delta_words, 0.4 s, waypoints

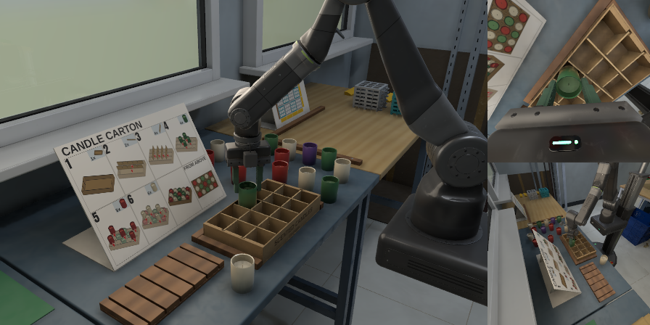R 13 529 1007, 1 100 1, 98 -1 18, 48. Base. Camera 625, 0 41 91, 100 -1 0

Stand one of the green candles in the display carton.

R right 1 down 27 close 8 B500500500
